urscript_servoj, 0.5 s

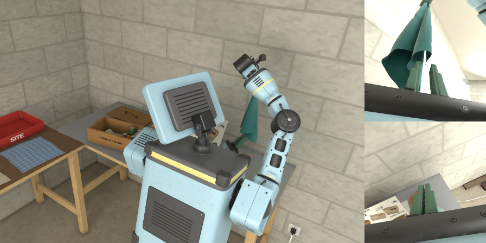R joints 140 2 -73 63 63 -107 -116, 534 -37 645, 77 -20 -60, -25 -97 0, 2. L joints 29 -2 -31 104 -13 23 -150, 469 -25 365, 44 -47 77, -73 -68 0, 18. Torso joints 498. Base. Camera -804 -409 1137, 75 45 -48, 54 -84 6
servoj([2.4437, 0.0380, -1.2683, 1.0918, 1.0963, -1.8755, -2.0211]) # right
rq_move(251) # right
servoj([0.5105, -0.0271, -0.5392, 1.8223, -0.2304, 0.3970, -2.6151]) # left
rq_move(213) # left
set_torso([0.498])
set_base([0.000, 0.000, 0.0000])

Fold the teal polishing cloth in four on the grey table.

rq_move(249) # right
servoj([0.5257, -0.0170, -0.5389, 1.8442, -0.2344, 0.3435, -2.6026]) # left
set_base([0.000, 0.000, 0.0001])
